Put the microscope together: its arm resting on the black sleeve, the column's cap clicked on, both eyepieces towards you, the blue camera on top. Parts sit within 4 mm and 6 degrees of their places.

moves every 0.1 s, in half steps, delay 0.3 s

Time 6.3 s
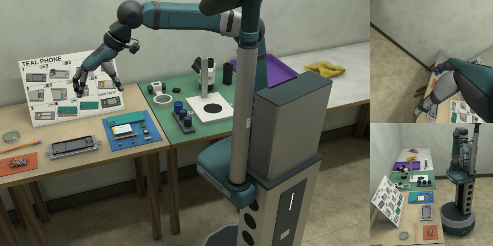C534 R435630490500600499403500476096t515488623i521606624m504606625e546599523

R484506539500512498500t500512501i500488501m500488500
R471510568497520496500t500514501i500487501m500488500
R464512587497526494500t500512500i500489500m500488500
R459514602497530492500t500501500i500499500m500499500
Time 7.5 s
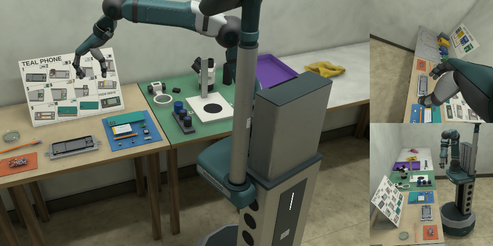C534 R421636532508599491402510519063t515509625i521586626m504587625e533601527

R501520622495530497500
R509520622495530497500
R515520621495530497500m500501500
R519522621495528497500
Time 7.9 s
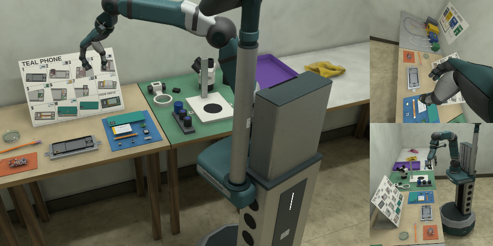C534 R419640555510599486409515539055t515513624i521583625m504583625e526604532

R523522620495528497500
R528522617495528497500
R532522616495528497500
R540522613495528497500
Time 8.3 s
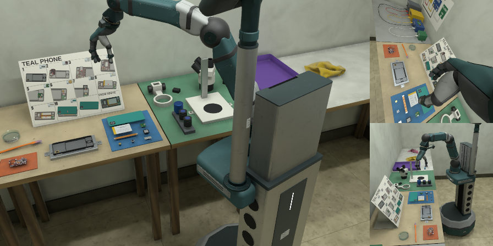C534 R421645579509598480420519556060t515510624i521584625m504584625e522606540

R546524612495528497500
R551524609495528497500
R553524607495528497500
R557524606495528497500
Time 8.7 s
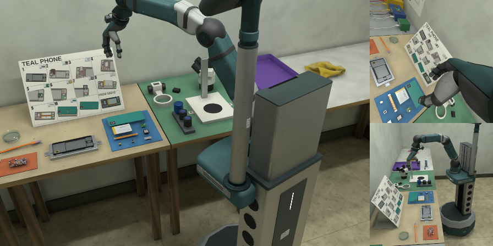C534 R427649602507597475433523571060t515510624i521584625m504584625e519610548

R560524603495528497500
R566524600496528499500
R569526596496528499500
R575526593496526499500
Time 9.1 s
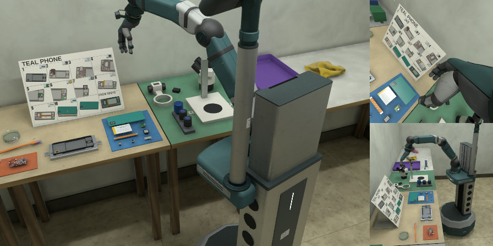C534 R438654623503595470449528582060t515510624i521584625m504584625e519613557

R578526588493526497500
R582526585493526497500
R581526583494526499500
R585526581496526499500
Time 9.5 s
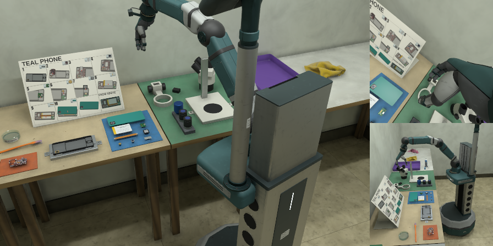C534 R452659642498594466466531589060t515510624i521584625m504584625e521617566

R588526578496528499500
R593528571496528499500
R597528567496526499500
R598526560496526499500
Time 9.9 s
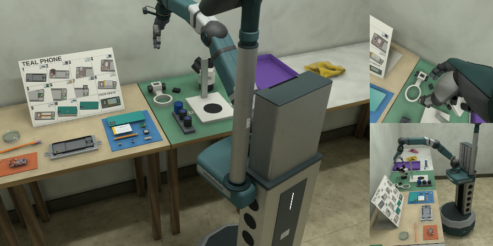C534 R468665658492593463485536592060t515510624i521584625m504584625e525622576

R599528558494526499500
R601528556494526499500
R605528555496526501500
R608528550496526501500
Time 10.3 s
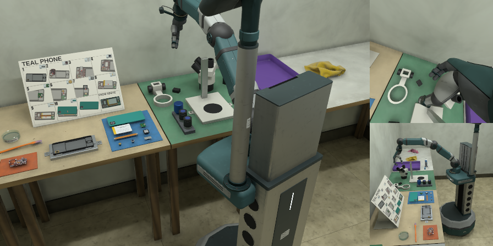C534 R487670672485591461503539592060t515510624i521584625m504584625e531626583

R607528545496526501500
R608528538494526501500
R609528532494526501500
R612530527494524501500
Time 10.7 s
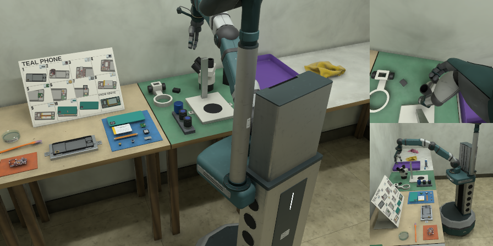C534 R508676683478590462520543588060t515510624i521584625m504584625e538631590

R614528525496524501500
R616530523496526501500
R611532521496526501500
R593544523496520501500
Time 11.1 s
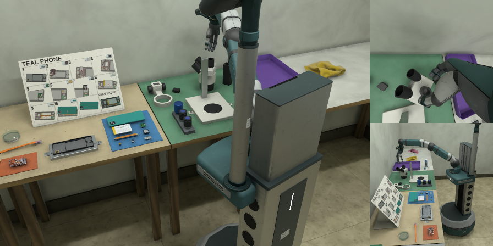C534 R530682689471588463535546581060t515510624i521584625m504584625e547635595

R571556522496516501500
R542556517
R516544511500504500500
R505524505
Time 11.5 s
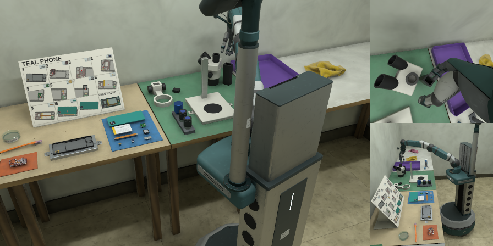C534 R550690694464587465548549573060t515510624i521584625m504584625e556642600

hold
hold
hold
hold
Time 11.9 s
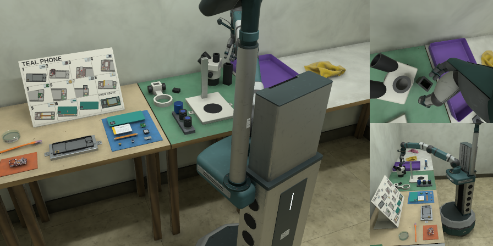C534 R554698696463586466550549571060t515510624i521584625m504584625e559647602

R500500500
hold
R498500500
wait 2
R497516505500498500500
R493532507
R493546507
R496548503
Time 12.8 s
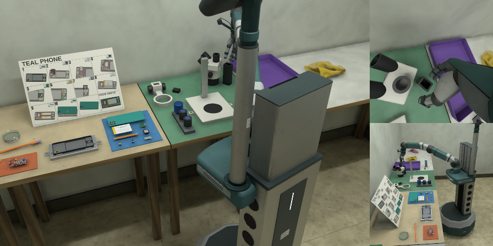C534 R554698696463587466550549571060t515510624i521584625m504584625e559646602

R500544500
R500538500
R500522500
hold
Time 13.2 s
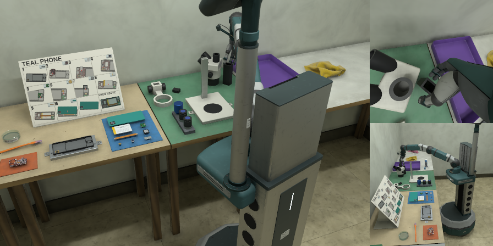C534 R553707697463586466549549572060t515510624i521584625m504584625e558649603

hold
hold
hold
R502500500t500505500i500495500m500495500
hold
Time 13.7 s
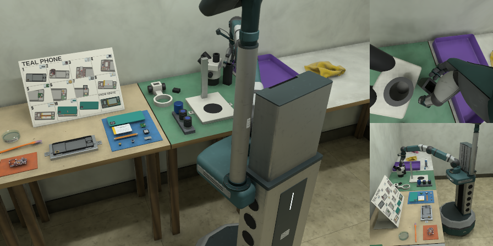C534 R553711697463587466549549572060t515510624i521584625m504584625e558649603

Rt500505500i500495500m500495500
Rt500504500i500495500m500495500
Rt500504500i500495500m500495500
Rt500504500i500495500m500495500
Rt500504500i500495500m500495500
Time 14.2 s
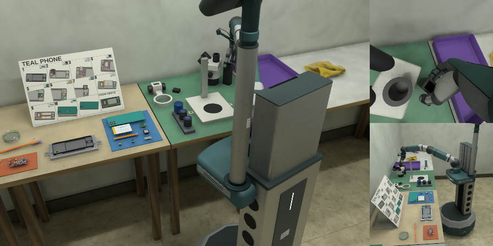C534 R553711697463587466549549572050t515515624i521579625m504579625e559648603

Rt500504500i500495500m500496500
Rt500504500i500495500m500495500
R498500500i500498500m500499500
Rt501511498i500494498m500498499
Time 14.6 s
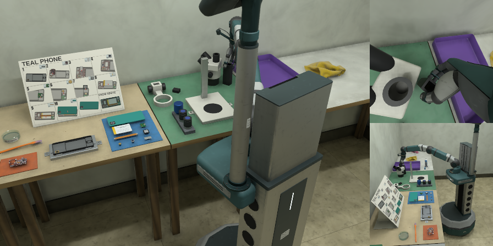C534 R553711697463587466549549572039t515519624i521573625m504573625e559648603

Rt501519496i500490497m500496498
R500498500t501519495i500488497m500494498
R500482500t501516496i499488497m500492498
R500464498i499487497
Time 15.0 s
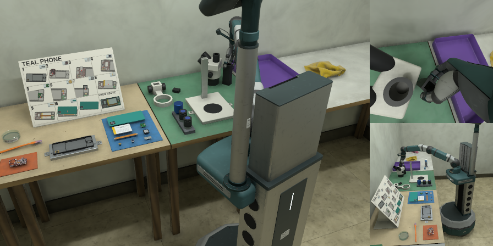C534 R553711697463587466549549572034t515522624i521570625m504571625e558648603

R499446496500498500500m500492498
R496436490500494500500
R490428475504486497500
R483422458506480497500
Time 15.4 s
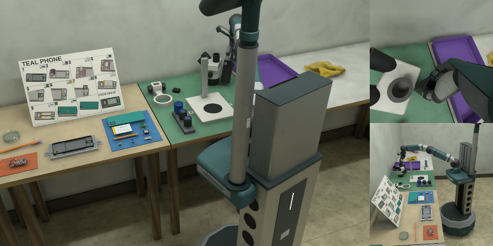C534 R553706697463587466549549572029t515525624i521569625m504570625e558648603

R478416443507474495500
R475414439507470495500
R475414437507468495500
R475414437507468495500
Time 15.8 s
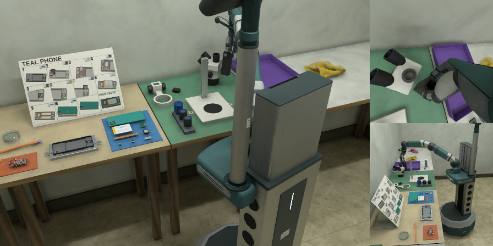C534 R551691691469588465542546578029t515525624i521569625m504569625e557638598

R473414436509468492500
R473414436509468492500
R473414436507468493500
R469416438507468493500
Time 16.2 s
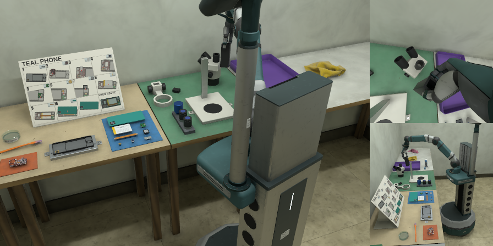C534 R546674678481591465525539588029t515525624i521569625m504569625e555620583

R461422440509468492500
R453430441509466492500
R440446445509464494500
R427464454509466494500
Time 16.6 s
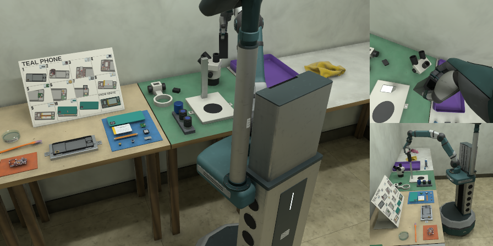C534 R541657665493594468505532594029t515525624i521569625m504569625e553609568

R419484463510468496500
R420500473508472497500
R434508483506478499500
R452508492504486499500
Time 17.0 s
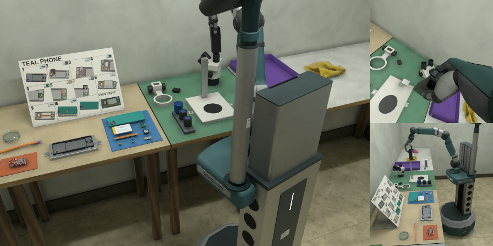C534 R529647655504597475483526595029t515525624i521569625m504569625e551604556

R473504495
R487502498500498500500
hold
hold
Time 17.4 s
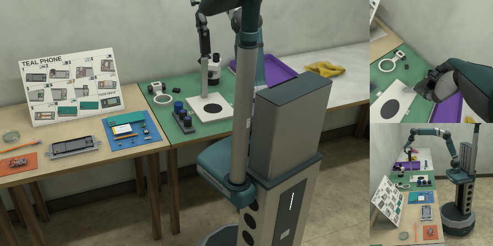C534 R517648652509598480470522593029t515525624i521569625m504569625e549603552

hold
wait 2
R500510498498502500500
R499520496494502499500
R502524498
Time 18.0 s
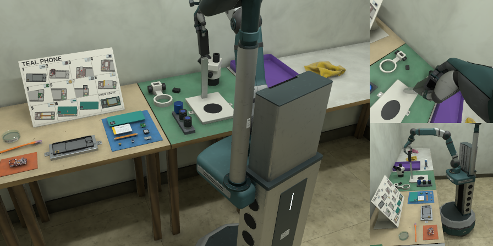C534 R517649652509597480469522593029t515525624i521569625m504569625e549603552

R502522500
R502518500
R500516500
R500510500
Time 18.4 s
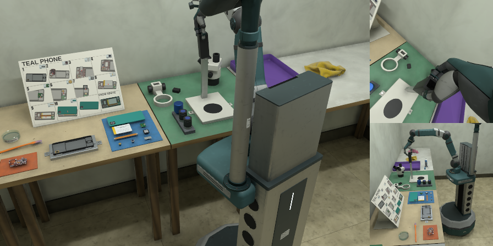C534 R517652651509597477470525592029t515525624i521569625m504569625e548603553

hold
hold
hold
R506508501
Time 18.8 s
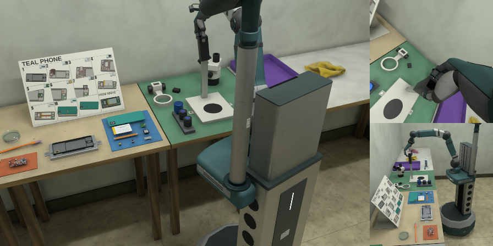C534 R517655651509597477470525592029t515525624i521569625m504569625e548603553

R511518502504500499500
R511528502506500501500
R508536501506500501500
R506554499508498501500
R504572499510498500500
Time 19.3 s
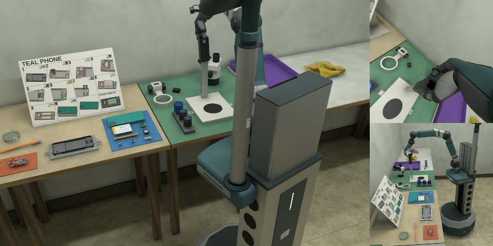C534 R518657651509597478470524592029t515525624i521568625m504569625e549602552

R502582498513498502500
R502586498513498502500
R499588496513496502500
R499586496513496502500
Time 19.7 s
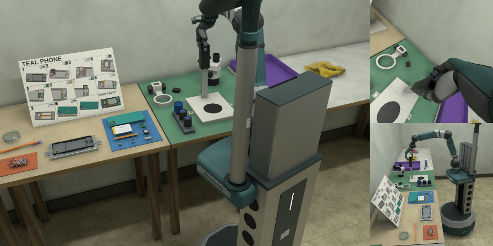C534 R519668652509598483469518593029t515525624i521568625m504569625e550602549

R499578496513498502500
R499568496511498502500
R500552498
R500536498
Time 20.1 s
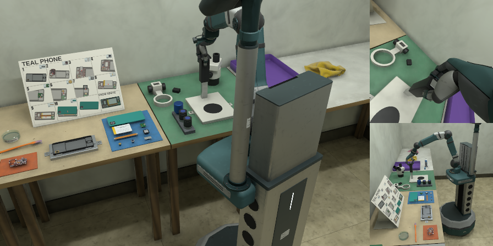C534 R519686652508599492467510594028t515526623i521568625m504569625e550602549

R500520498
hold
hold
hold
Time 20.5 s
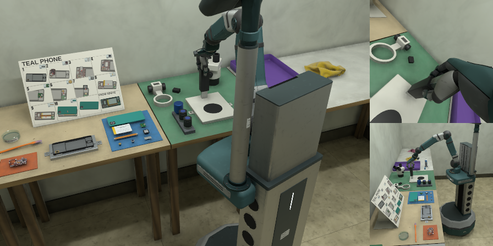C534 R519697652507600496466506594028t515526623i521568625m504569625e549602552

R500498498t500507499i500494499m500496499
R500496498t500499500i500499500m500499500
R500496500t500498500i500502500m500502500
R498492500t500496500i500504500m500504500
R491480497t500489501i500510500m500511500
R479468494501500504500t500487501i500512500m500512500
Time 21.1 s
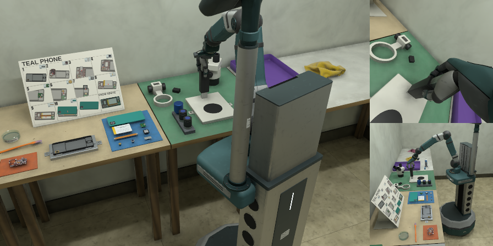C534 R519698651507600497466506594030t515525623i521570625m504570625e549602552

R451466484499500506500m500508500
R422472481498498511500i500504500
R401488491498498513500
R392506506498500514500
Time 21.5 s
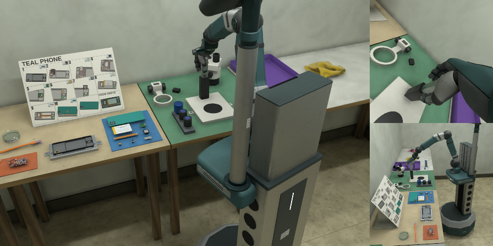C534 R516693651505600497466505594053t515514624i521581625m504581625e549602550

R395526526498500513500
R402540541500500510500
R410550552500500510500
R412556558499502508500
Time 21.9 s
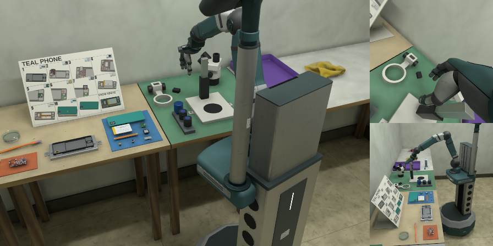C534 R496692650497600495465503594057t515511624i521583625m504583625e545603551

R417558561501502508500
R421558560501500508500
R427556557501502508500
R432552554
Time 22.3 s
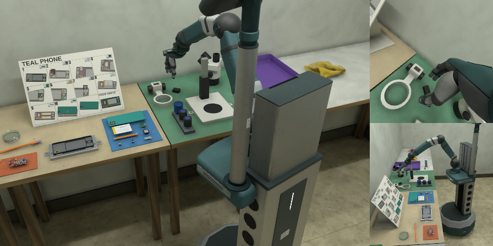C534 R478702661491599494465503594057t515511624i521583625m504583625e535611565

R446540542501500506500
R464528528
R484514515
hold
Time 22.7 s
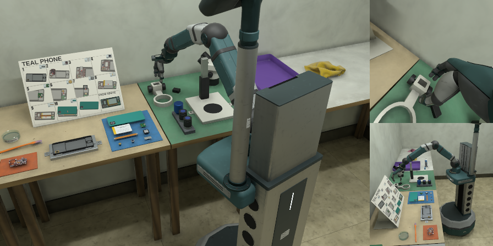C534 R463713672487599494466502594057t515511624i521583625m504583625e525624578

hold
hold
hold
hold
